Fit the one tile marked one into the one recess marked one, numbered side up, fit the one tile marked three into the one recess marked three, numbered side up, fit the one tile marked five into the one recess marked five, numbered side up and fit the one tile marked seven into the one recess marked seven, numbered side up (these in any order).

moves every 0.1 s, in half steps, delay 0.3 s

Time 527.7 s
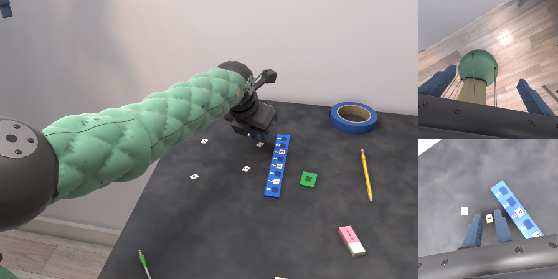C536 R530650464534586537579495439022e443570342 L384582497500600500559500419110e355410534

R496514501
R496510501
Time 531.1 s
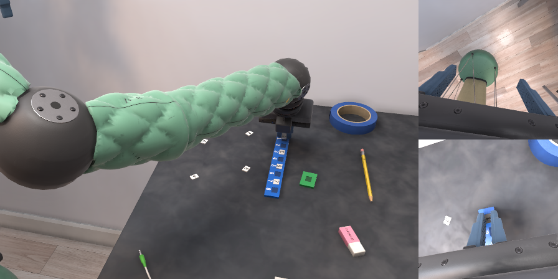C536 R544651468511589544597500475011e451570357 L384582497500600500559500419110e355410534

R498504500
R498502500
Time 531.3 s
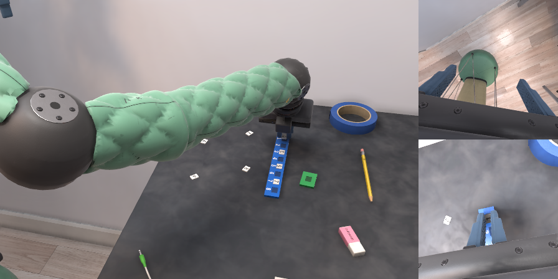C536 R544651468511589544597500475011e451570356 L384582497500600500559500419110e355410534

hold
R498498500
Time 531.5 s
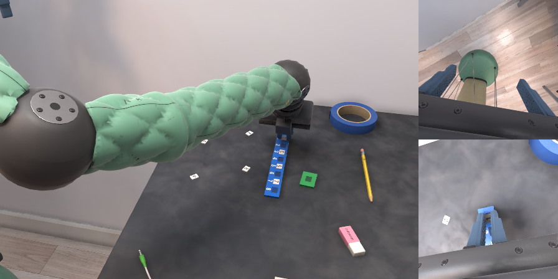C536 R544652468511589544597500475011e450570357 L384582497500600500559500419110e355410534

R500498502
hold
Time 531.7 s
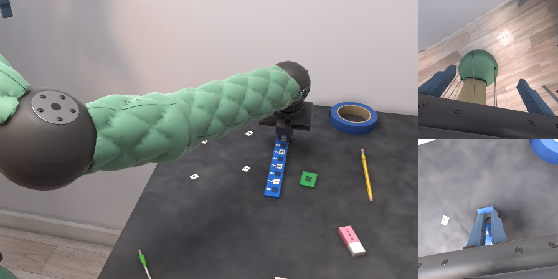C536 R544653468511589544597500475011e450570357 L384582497500600500559500419110e355410534

R500498502504500499500
R498496502509500496500
hold
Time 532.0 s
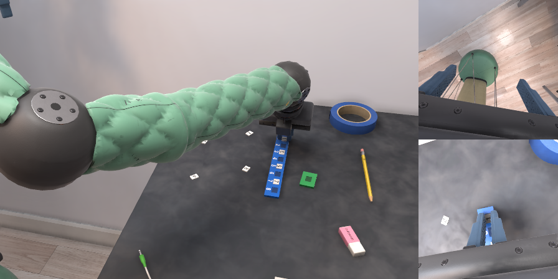C536 R544653468511589544597500475011e450570357 L384582497500600500559500419110e355410534

hold
R496498501
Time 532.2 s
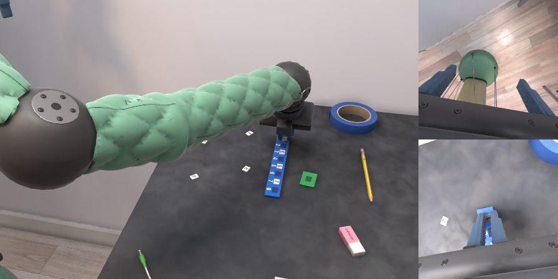C536 R545653468511589544597500475011e450571357 L384582497500600500559500419110e356410534

hold
R498498500500500500511
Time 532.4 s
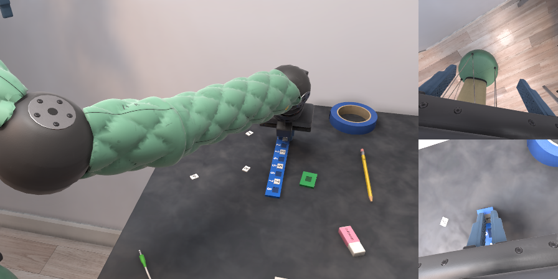C536 R545653468513587547597500475011e450571356 L384582497500600500559500419110e355410534

hold
hold
R496498501
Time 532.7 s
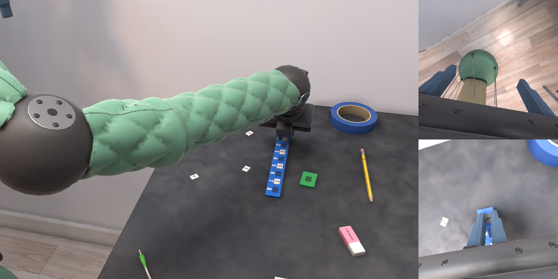C536 R545653468513587547597500475011e450571356 L384582497500600500559500419110e355410534

hold
hold
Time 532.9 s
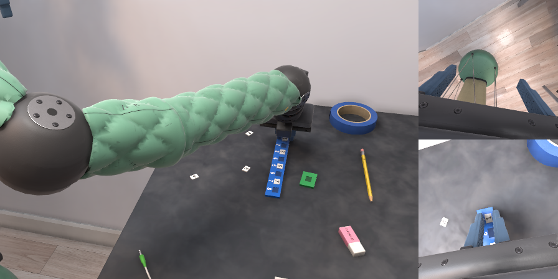C536 R545653468512587547597500475022e450571356 L384582497500600500559500419110e355410534

R496492501
R494482501500500500540e508496513
R492464499500500500540
R487446496500500500540
